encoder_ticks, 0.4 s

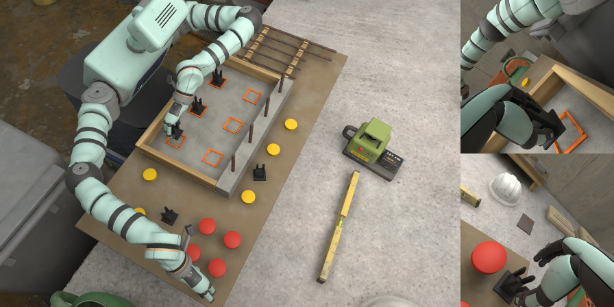R joints 121 86 -93 56 115 -67 33, 727 -536 279, -1 0 -100, 96 -28 -1, 53, tips 12 6 105, 17 72 106, 4 72 105. L joints 133 36 -77 115 102 -51 40, 395 -164 275, 0 -11 -99, -1 99 -11, 22, tips 13 -20 104, 17 -55 105, 3 -55 105. Torso joints 31. Base. Camera 844 -593 1217, -22 41 -88, 88 48 0
3424,3030,992,2690,3360,1285,2422,53,12,6,105,17,72,106,4,72,105,3563,2454,1169,3354,3212,1465,2507,22,13,-20,104,17,-55,105,3,-55,105,31,0,0,2048

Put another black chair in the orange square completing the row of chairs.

3421,3029,992,2690,3361,1287,2421,54,12,5,105,17,72,106,4,72,105,3538,2435,1145,3358,3158,1488,2516,7,13,-39,98,17,-43,101,4,-48,103,31,0,0,2048
